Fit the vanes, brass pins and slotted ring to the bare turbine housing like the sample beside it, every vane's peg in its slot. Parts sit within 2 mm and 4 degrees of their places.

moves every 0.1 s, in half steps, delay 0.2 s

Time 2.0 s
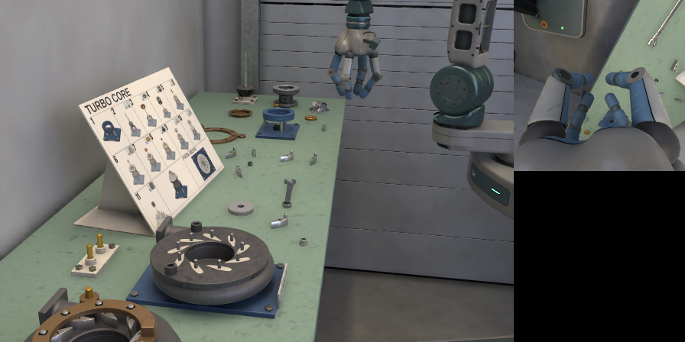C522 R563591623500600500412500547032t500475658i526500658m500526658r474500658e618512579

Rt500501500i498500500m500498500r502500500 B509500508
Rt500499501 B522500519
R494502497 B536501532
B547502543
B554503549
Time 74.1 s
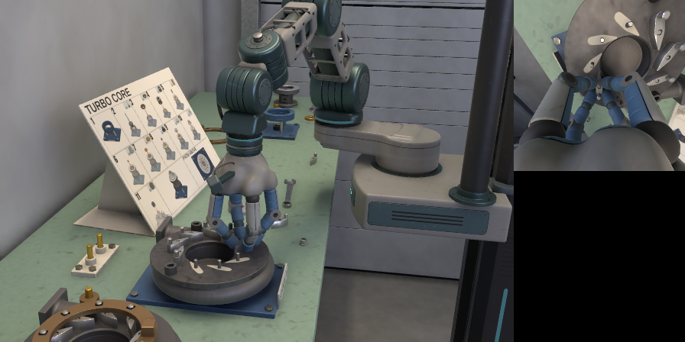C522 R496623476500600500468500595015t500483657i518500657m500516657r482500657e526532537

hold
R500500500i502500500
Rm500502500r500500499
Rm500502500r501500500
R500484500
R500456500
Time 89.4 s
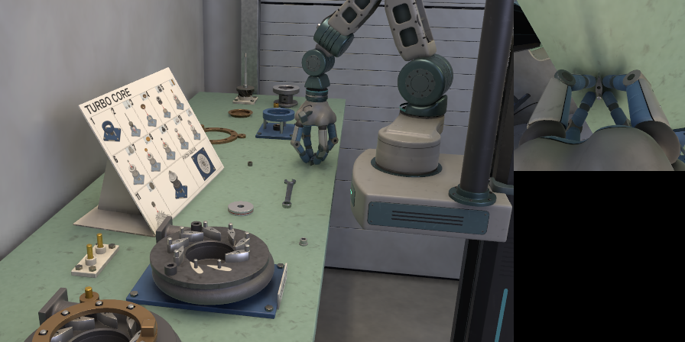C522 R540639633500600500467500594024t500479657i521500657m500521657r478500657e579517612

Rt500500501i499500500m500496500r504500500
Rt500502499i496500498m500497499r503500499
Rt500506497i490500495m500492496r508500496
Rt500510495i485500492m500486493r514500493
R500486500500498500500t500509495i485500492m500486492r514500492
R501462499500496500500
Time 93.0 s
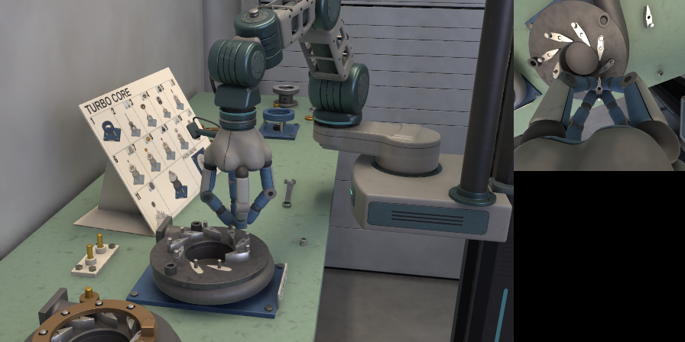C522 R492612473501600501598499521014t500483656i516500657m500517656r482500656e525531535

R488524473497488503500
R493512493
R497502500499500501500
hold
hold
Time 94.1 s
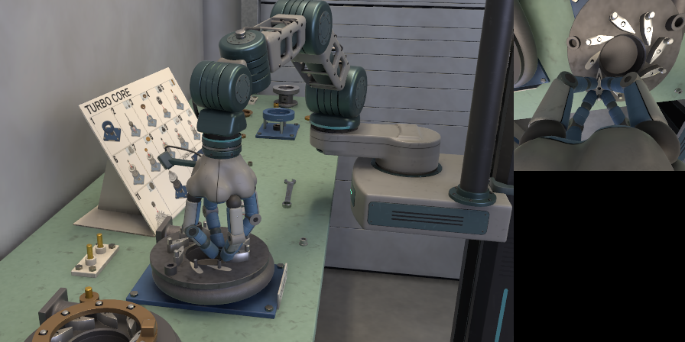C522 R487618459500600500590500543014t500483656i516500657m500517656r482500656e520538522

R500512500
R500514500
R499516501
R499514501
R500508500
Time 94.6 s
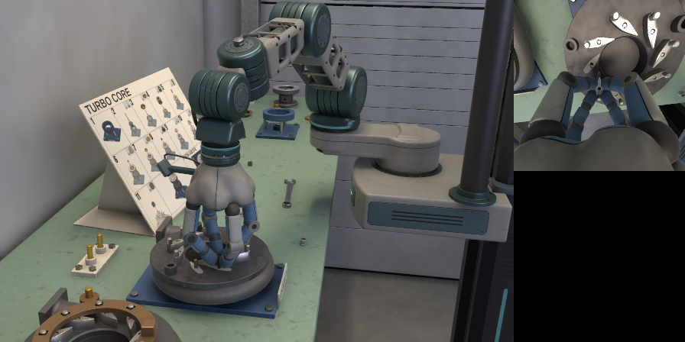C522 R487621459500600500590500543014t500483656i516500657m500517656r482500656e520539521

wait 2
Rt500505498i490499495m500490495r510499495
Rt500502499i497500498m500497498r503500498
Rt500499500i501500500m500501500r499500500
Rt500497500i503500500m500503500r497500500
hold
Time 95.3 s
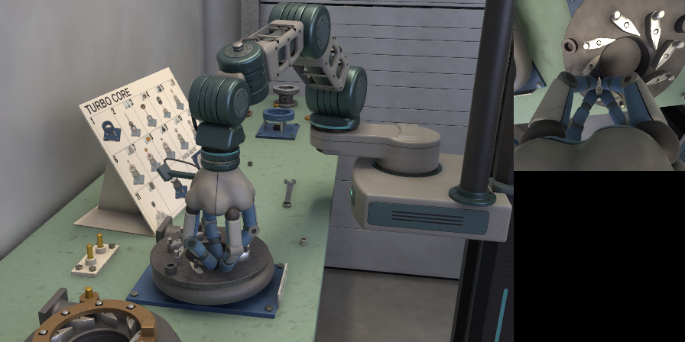C522 R487623459500600500590500543015t500483657i516500657m500517657r482500656e520540521

hold
R501496501
R501470501
R500446506
R501452533500498500500i502500500m500501500r501500500e508480534
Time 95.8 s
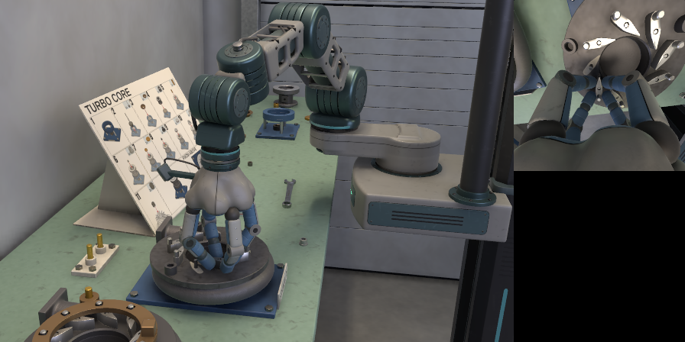C522 R487622459500600500590500543021t500480657i519500657m500520657r479500657e520539522

R505476565t500499500m500502500r500500501
R506492598500496500500t500498501i503500501m500502501r499500501
R507496613500492500500
R508498620501492499500
R508500620501492499500t500499500
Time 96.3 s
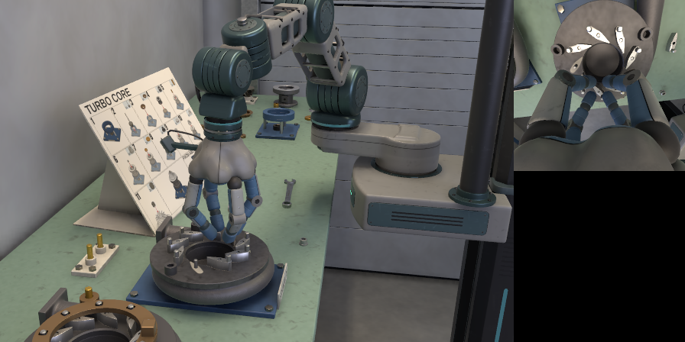C522 R488614474499600500589501545024t500479657i521500657m500522657r478500657e524531538

R507508619501492499500
R507518616500492500500
R506536601500494500500
R506552581501496499500
R504556547501496499500
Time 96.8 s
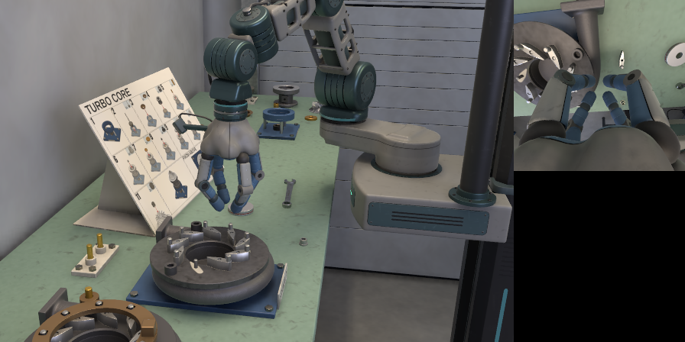C522 R489616506499600500585501552026t500478657i522500658m500522658r478500657e531523560

R500550520e493516498
R500528503e496512496
R500510500e500510497
Re500500500
hold
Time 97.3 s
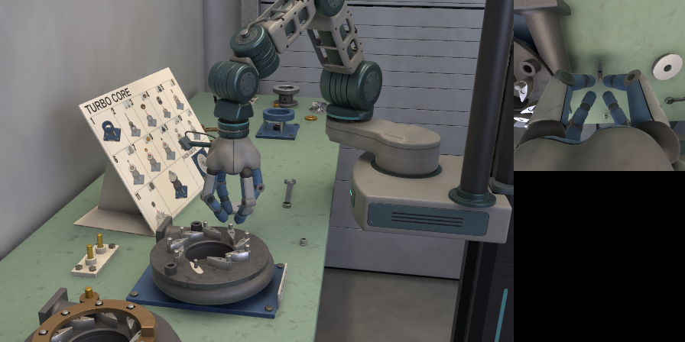C522 R490628514500600500584500554026t500477657i522500658m500522658r478500657e530526561

hold
hold
hold
hold
R501512501i499500500m500499500r501500500
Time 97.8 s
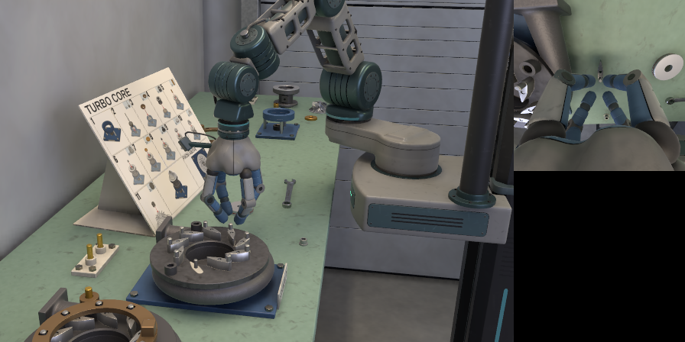C522 R490627514499600500584500554026t500477657i522500658m500522658r478500657e530526561

R503524503500498500500t500503499i494500498m500494498r506500498
R503532503t500501500i499500500m500499500r501500500
R501534501t500504499i494500498m500494498r505500498
R500528500t500499501i501500501m500501501r499500501
R500518500t500500501m500502501r498500501
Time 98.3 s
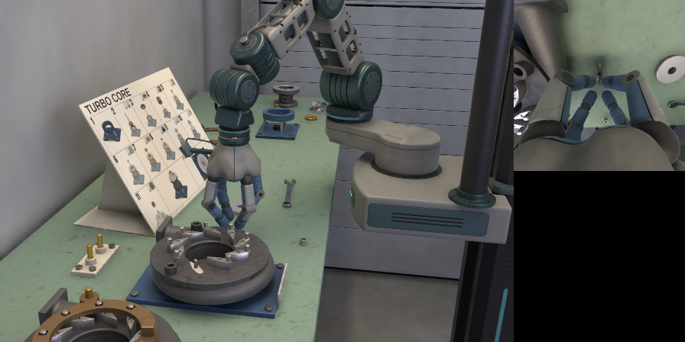C522 R490632515500600500584500554021t500479657i519500657m500519657r481500657e529527560

R500508500
hold
Ri501500500
R500500500
hold
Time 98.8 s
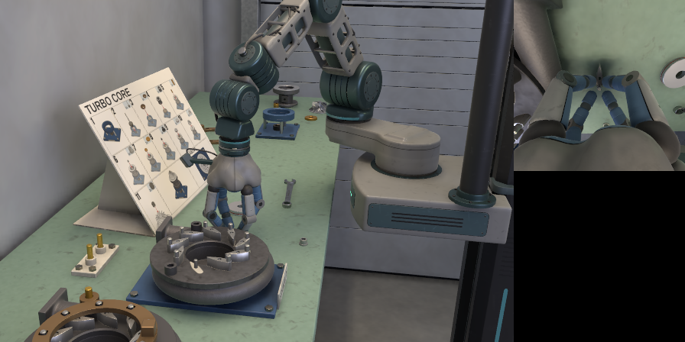C522 R490636515500600500584500554022t500479658i520500658m500520658r480500657e528528559

Rt500506500i495500500m500495500r505500500
hold
Rt500506500i495500500m500495500r505500500
Rt500506500i495500500m500494500r505500500
Rt500506500i495500500m500495500r505500500
Rt500506500i495500500m500494500r505500500
Rt500501499i499500500m500499500r505500500
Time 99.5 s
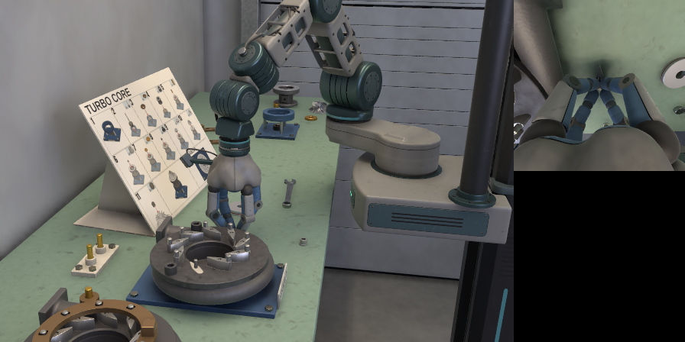C522 R490636515499600500584500554007t500488658i514500658m500514658r486500658e528528559

Ri499500499r506500499
Rt500505498i496500498m500495498r503500499
Rt500508497i491500496m500490496r506500496
Rt500508497i490500496m500490495r507500496
Rt500508496i490500495m500490495r507500496
R500488500
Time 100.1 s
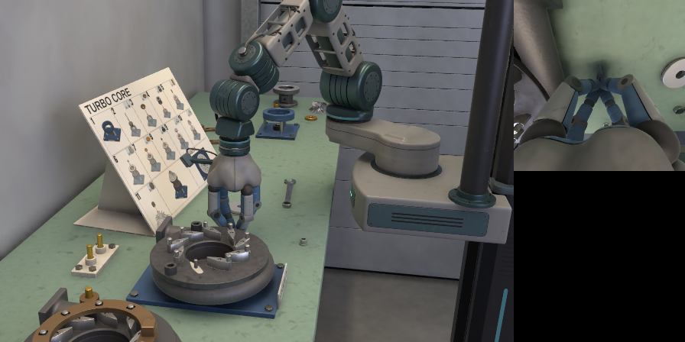C522 R490636515499600500584500554004t500489659i513500658m500512659r489500658e528528559

R500464500t500509496i490500495r507500496
R497434491500508500500i490500495m500490495
R495408474500520500500r508500496
R490406446500532500500t500509495i489500494m500489494r509500495
R483420413500542500500i488500494
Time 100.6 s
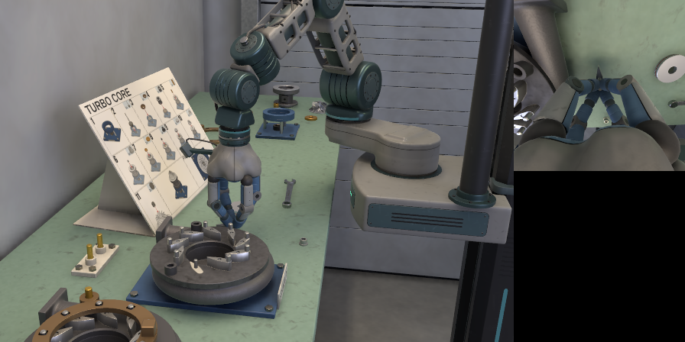C522 R490626514499600500586501551004t500489659i513500658m500512658r490500658e531524561

R478446388501548499500
R474468375501552499500m501489494e460538413
R472484371500554500500e459546403
R475496371499552501500
R475504371499546501500
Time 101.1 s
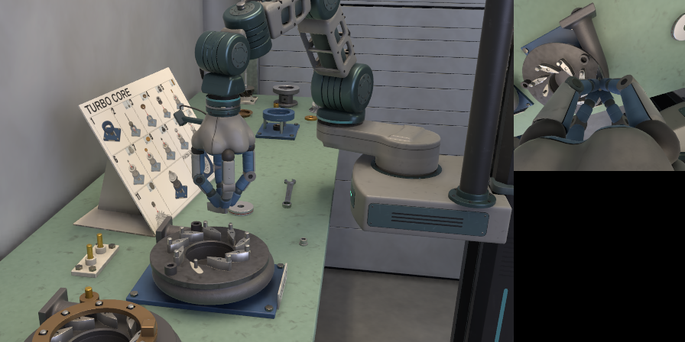C522 R485610488500600501599500513003t500489659i513500658m500512658r490500657e523530543

R476504378499540501500
R482510404499530501500
R487520435499518501500
R492520466
R496508490499502501500
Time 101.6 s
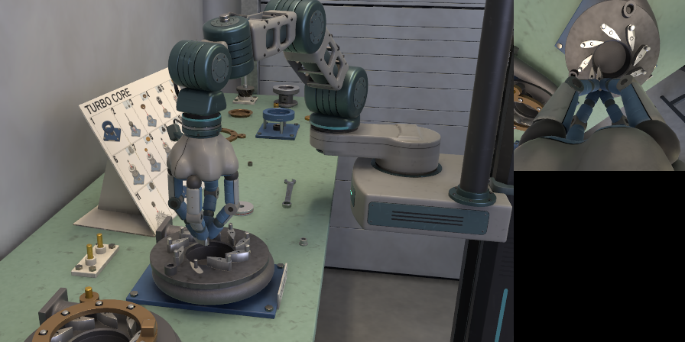C522 R480611460500600501598500478003t500489659i513500658m500512658r490500657e517539521

hold
R501500501i488499494m501489494
Ri488499494m501489494
Ri488499494m501489494r508499496
Ri488499494m501489495r508499496
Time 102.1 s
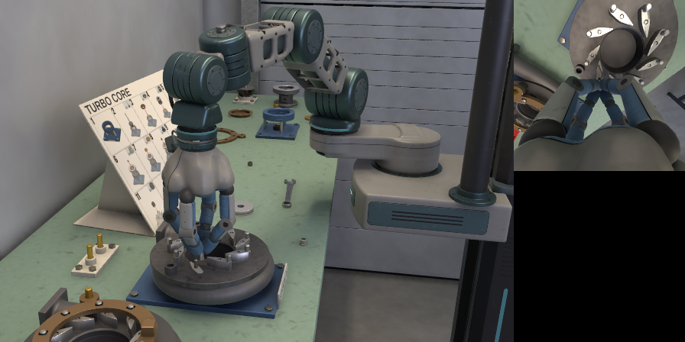C522 R479614456499600500597501475003t500489659i513500658m500512658r490500657e516542517

Ri488499494m501489495r508499496
Ri488499494m502489495r508499496
R500500500500502500500i488499494m502489494r508499496
R500504497506510506500i488499494m502489494r508499496
R499508496510516510500i488499494m502489494r508499496
R501508496508512509500i488499494m502489494r508499496
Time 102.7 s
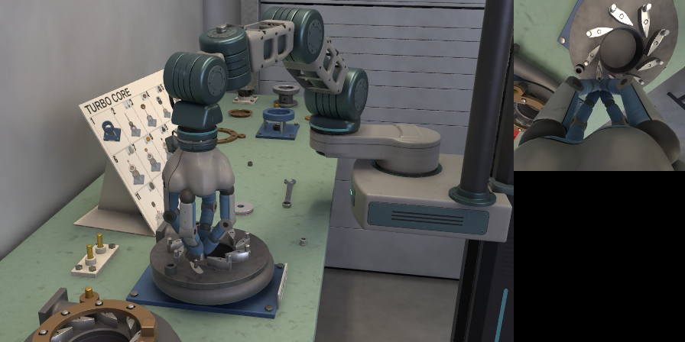C522 R479614456499600500597501475004t500489659i513500658m500512658r490500657e516541517

R500506500i488499494m502489494r508499496
R500506503i488499494m502489494r508499496
R503508500501500501500i488499494m502489495r508499496
R501512499i488499494m502489495r508499496
R500516500i488499494m502489495r508499496
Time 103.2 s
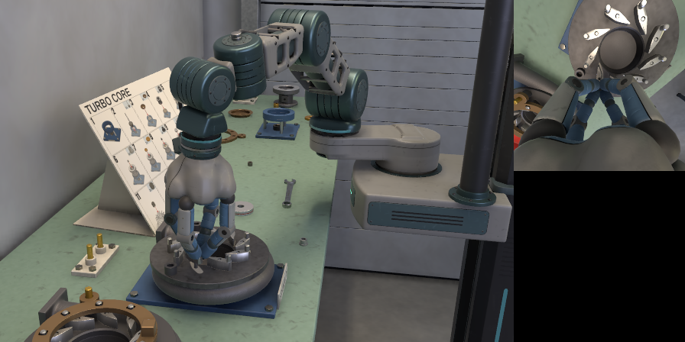C522 R478616455495600505594507467003t500489659i513500658m500512658r490500657e519542512

R500518500i488499494m502489494r508499496
R500514500i488499494m502489494r508499496
Ri488499494m502489494r508499496
R500502500t501510495i488499494m502489494r508499496
Ri488499494m502489494r507499496
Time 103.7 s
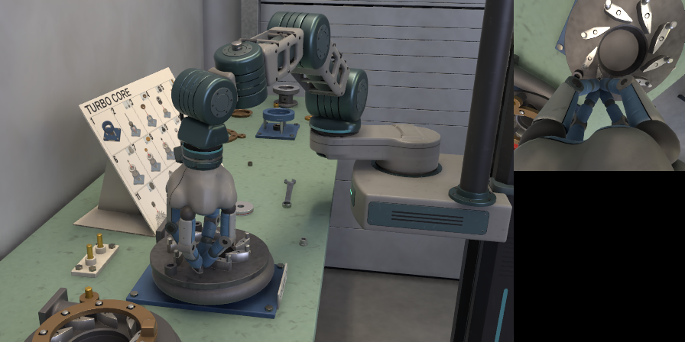C522 R479620455494600506594507467003t500489659i513500658m500512658r490500658e519543512

Ri488499494m502489495r507499496
Ri488499494m502490495r507499496
Ri488499494m502490495r507499496
Ri488499494m502489494r507499496
Rt500505497i494499497m501495497r504499498
Rt500501500i501500500m500500501r500500501
Rt500498500i502500500m500502500r498500500
Rt500495500i504500500m500504500r496500500
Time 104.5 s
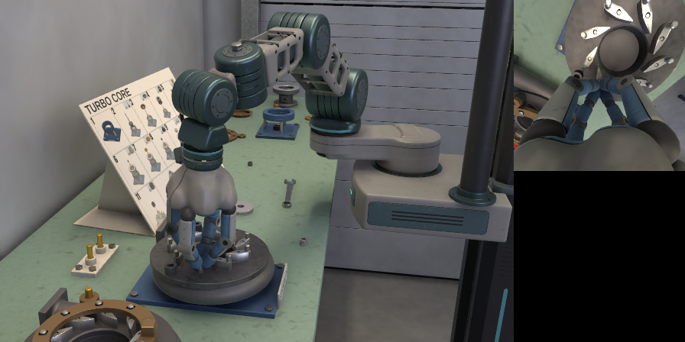C522 R479620455494600506594507467004t500489659i513500658m500512658r490500657e519543512

Rt500492499i506500499m500506499r493500499
Rt500494499m500504499r496500500
Rt500498499i501500499m500501499
Rt500501500i498500500
R499486501
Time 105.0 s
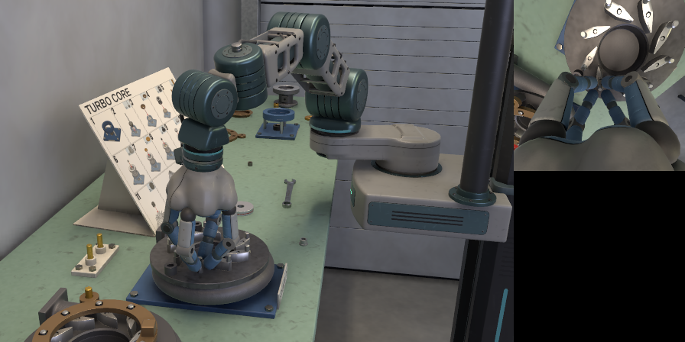C522 R479620455494600506594507467017t500482658i519500658m500518658r484500657e519543512

R499460501t500501500
R479456518499520499500e491492508
R444476549496554501500e473510526
R411494575493586501500
R405500581493602501500
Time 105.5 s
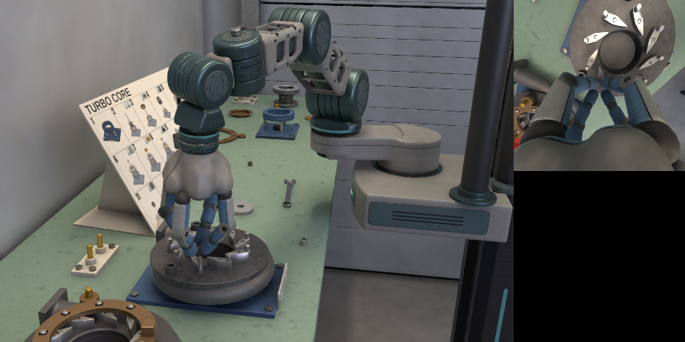C522 R473613459495600505587507451015t500483658i517500658m500517658r484500658e517542515

R410500574493606501500
R413500571493608501500e451544530
R410500574494608500500
R407502576494608500500
R407508576496602499500
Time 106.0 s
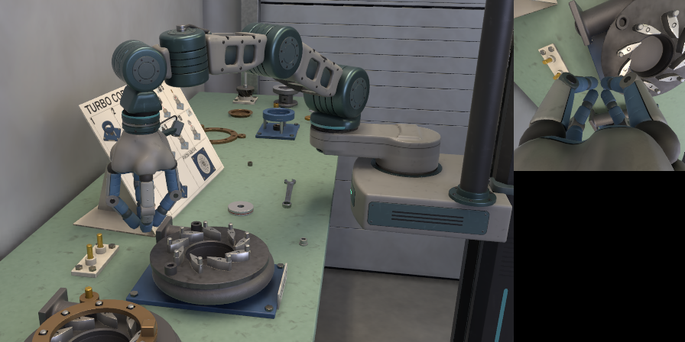C522 R451613477497600502519503402015t500483658i517500658m500517658r484500658e506549523

R408514578496590499500
R423524564497568500500
R453536540500540500500
R479532518501518501500
R491516506
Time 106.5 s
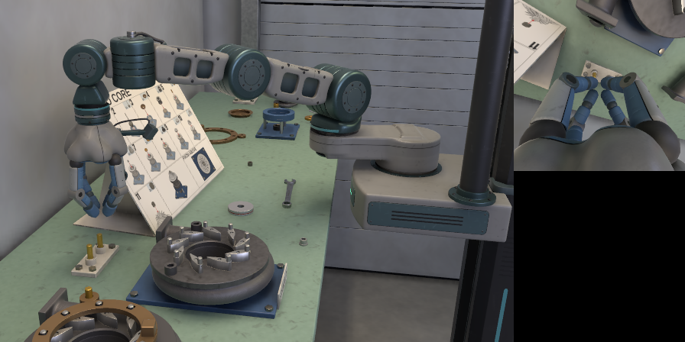C522 R429617495500600500444500417015t500483658i517500658m500517658r484500658e492560526

hold
R501500499500500500500
hold
hold
hold
R501516501t500495500i505500500m500504500r495500500
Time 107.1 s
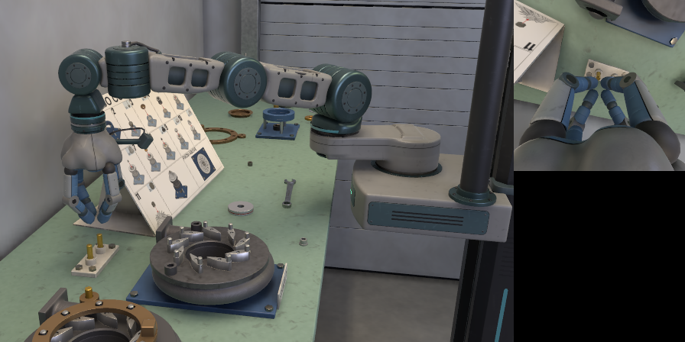C522 R427620497500600500440500420015t500483658i517500658m500517658r484500658e490564526

R503532503
R503544503m500504500
R501544501
R500538500
R500526500
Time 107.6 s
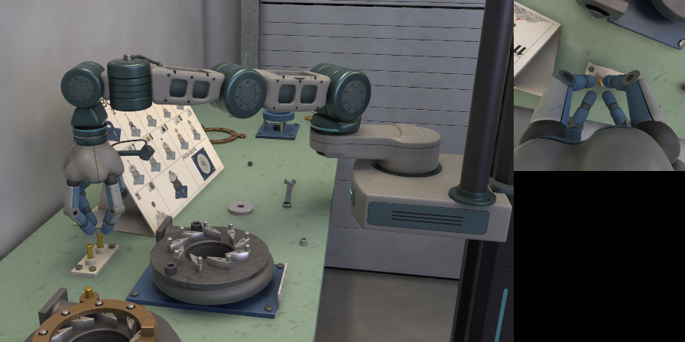C522 R428628497500600500440500420024t500478658i521500658m500521658r479500658e490572527

R500514500
hold
hold
hold
Rt500506500i494500500m500495500r505500500
hold
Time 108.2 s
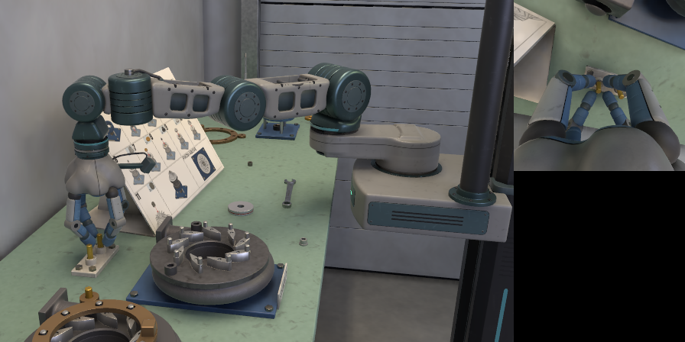C522 R427632497500600500440500420025t500478658i521500658m500522658r479500658e490575527

Rt500506500i494500500m500495500r506500500
Rt500506500i494500500m500495500r506500500
Rt500506500i494500500m500495500r506500500
Rt500506500i494500500m500495500r506500500
Rt500502499i498500499m500499499r502500499
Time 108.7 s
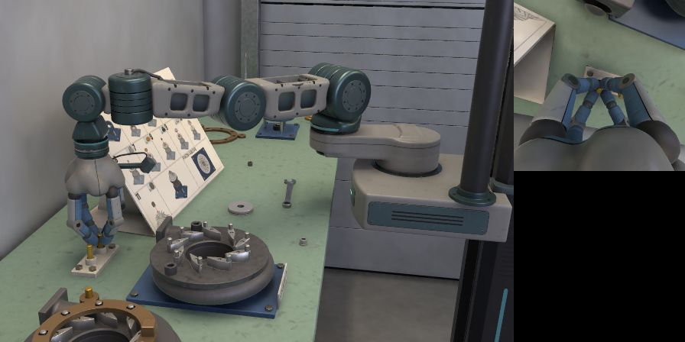C522 R427632497500600500440500420010t500487658i514500658m500515658r486500658e490575527

Rt500506496i492500495m500492495r509500495
Rt500510494i485500491m500485492r515500491
Rt500513492i481500488m500481489r519500488
R500494500t500512493m500482490
R500474500r518500489
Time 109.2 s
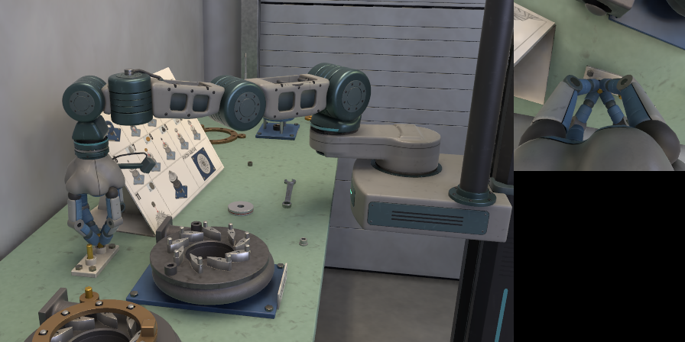C522 R427632497500600500440500420005t500489657i512500658m500513657r488500658e490575527

R501452501500498500500
R501428501500492500500
R500420500500480500500
R501446499500448500500
R500480500500418500500
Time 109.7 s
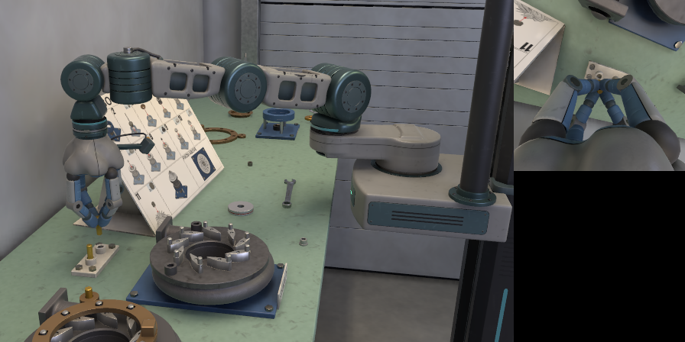C522 R427620497500600500443500418004t500490657i511500657m500513657r488500657e490566528

R500498503500402500500
R499498501500400500500
R500498500500402500500e497502508
R499498499500410500500
R499500499500426500500
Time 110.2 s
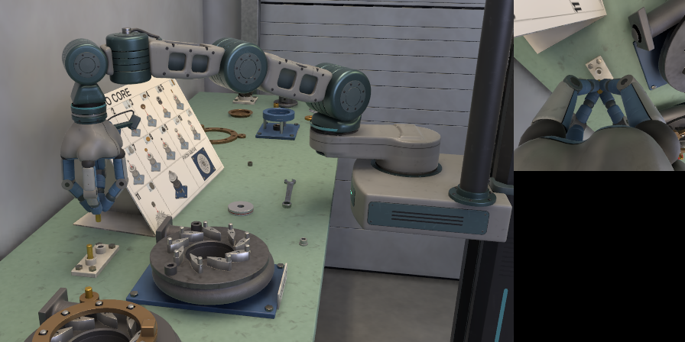C522 R428616497500600500517500401004t500490657i511500657m500513657r488500657e490558532

R500498500500444500500
R500500500500468500500
Re500516494
hold
hold
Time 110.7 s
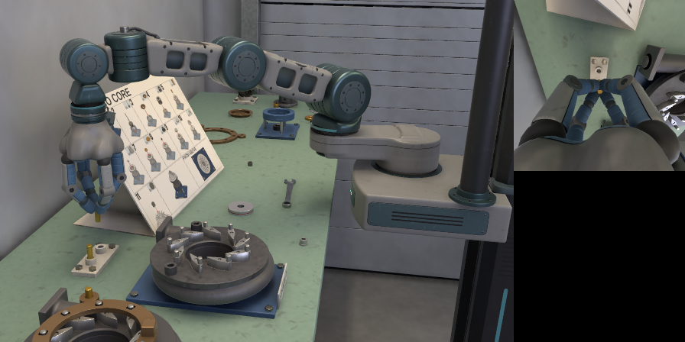C522 R427616497500600500564500423004t500490657i511500657m500513657r488500657e490557533

R501500501
hold
hold
hold
R517486497500520500500
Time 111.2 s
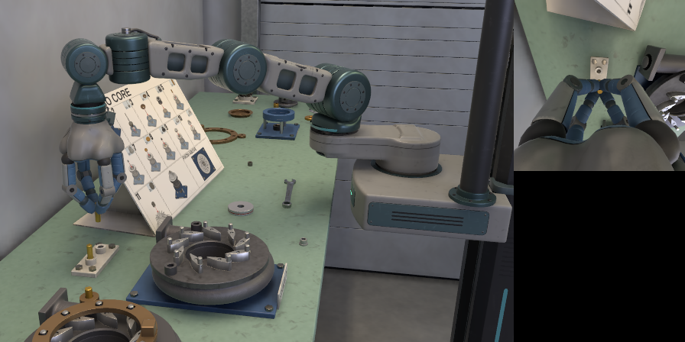C522 R428616497500600500563500423004t500490657i511500657m500513657r488500657e490559532

R535474496500542500500
R555474497500566500500
R568484495500586500500
R572492494500600500500e550492499
R572494494500604500500e547498488
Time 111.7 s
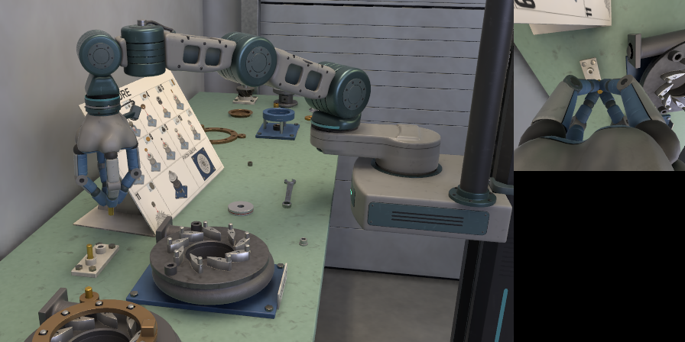C522 R436612496499600500532500405004t500490657i511500657m500513657r488500657e495555534

R569498491500606497500
R568500493500606497500
R567500494501606499500
R571500493501606499500
R575500491501602499500e542496498
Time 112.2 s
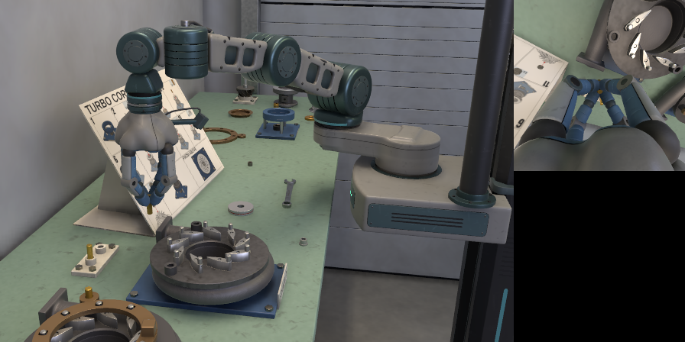C522 R454611495499600499441499420004t500490657i511500657m500513657r488500657e506555533

R576502493501594499500t500510494m500482489r518501489e547496511
R564506497500568497500e541504511
R544514496500542497500
R521512496501520499500
hold
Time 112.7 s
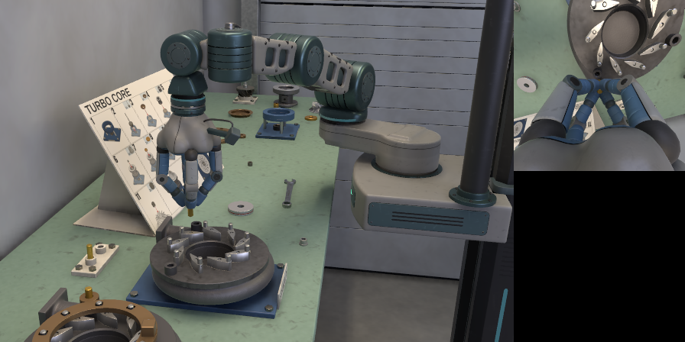C522 R472612494499600500401499485004t500489657i511500657m500513657r488500657e518555533

hold
hold
hold
hold
R500504500497500503500
R500508500496500504500e512520516
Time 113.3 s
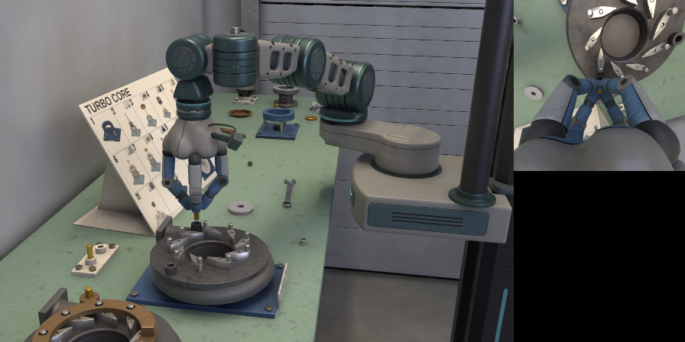C522 R474613493500600501400500490004t500489657i511500657m500513657r488500657e519556533

R500510500
R500510500
R499514499
R500512500499500501500
R501512501e507518510
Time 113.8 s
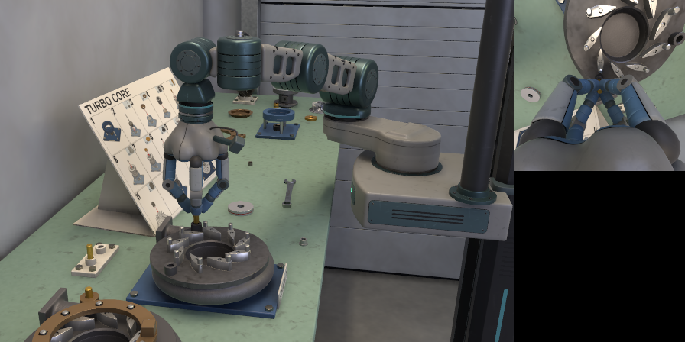C522 R474615493498600499400498490004t500489657i511500657m500512657r488500657e521560535

R500514500e506516509
Re503508506
hold
R500500500
hold
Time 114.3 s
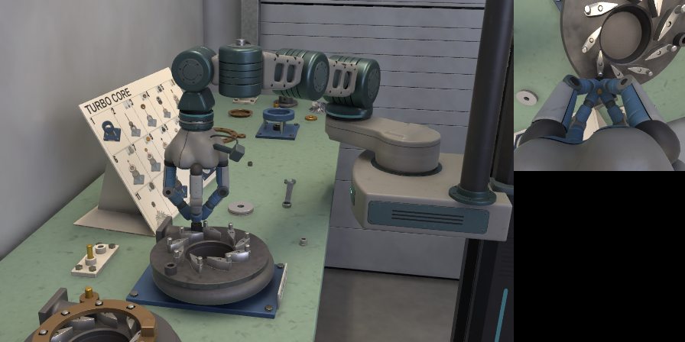C522 R474618493497600498400497491004t500489657i511500657m500512657r488500657e521563536

hold
Rt500505497i491500495m500491495r510500495
Rt500499500i501500500m500500501r501500500
Rt500498500i502500500m500502500r498500500
Rt500496500i504500500m500504500r496500500
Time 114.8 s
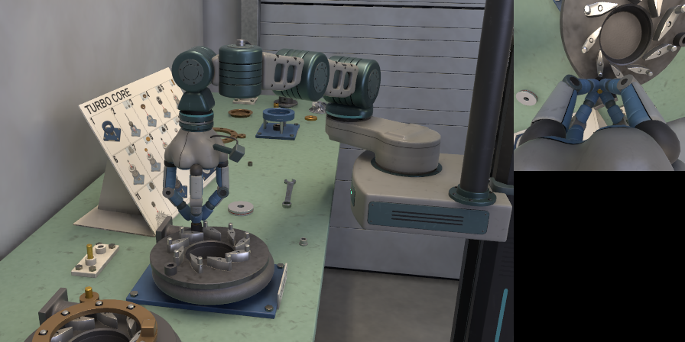C522 R474618493497600498400497491005t500489657i512500657m500513657r488500657e522563536

Rm500504499r496500499
hold
Rt500498500i502500500m500501500r498500500
Rt500498500i502500500
R500488500
R500464500
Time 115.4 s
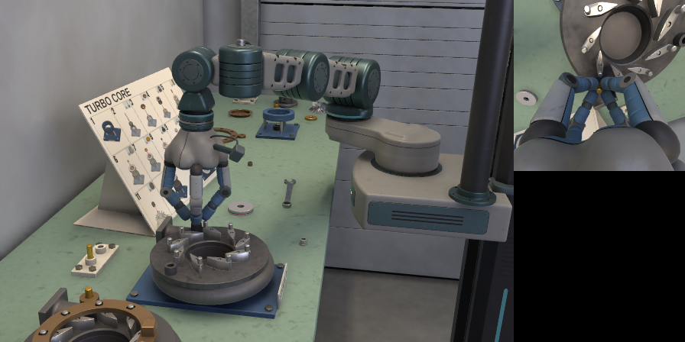C522 R474618493497600498400497490015t500484657i516500657m500518657r483500657e522563536

R477454497500482500500r499500500
R436466492501448501500
R408486489501420501500
R404496487503404503500
R410496487501398504500
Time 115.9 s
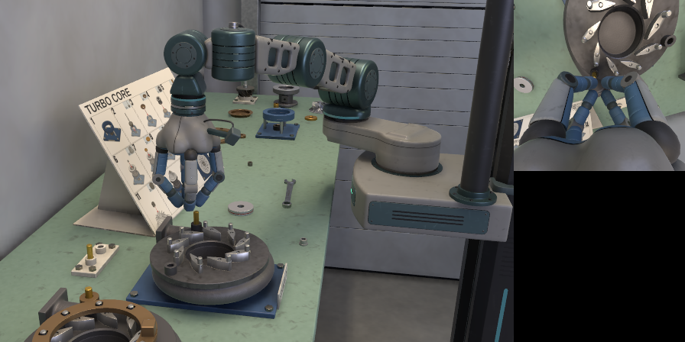C522 R468611492497600498403497474016t500483657i518500657m500518657r482500657e518556536

R415498487501396504500
R415502487501396504500
R415504487501396504500
R417512489501402504500
R420522489503412503500
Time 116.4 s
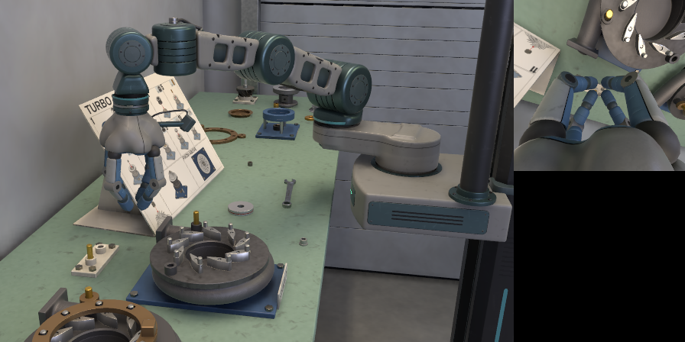C522 R442610488497600498470498405016t500483657i518500658m500518657r482500657e499555532

R431532489503426503500e464522451
R455542491501448504500e481518466
R477544497501468504500e496512487
R490528501500486503500e499506499
Re500502500
